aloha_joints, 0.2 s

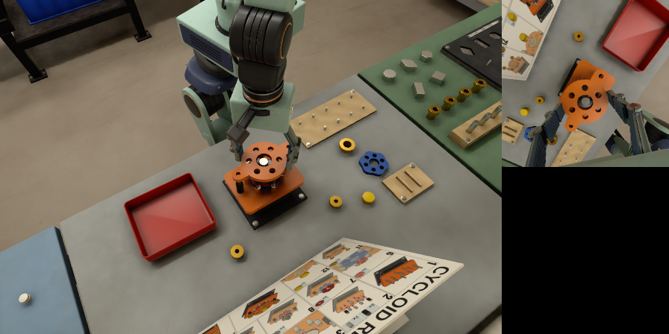R joints -5 26 -52 125 31 42 -9, 321 -248 143, 1 0 -100, -87 -49 -1, 94. Torso joints 422. Base. Camera 566 -515 682, -39 36 -85, 73 69 -4
[-0.079, 0.453, -0.915, 2.185, 0.549, 0.737, -0.149, 0.68, 0.422, 0.000, 0.000, 0.000]

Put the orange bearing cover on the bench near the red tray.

[-0.105, 0.422, -0.954, 2.163, 0.499, 0.781, -0.115, 0.61, 0.422, 0.000, 0.000, 0.000]
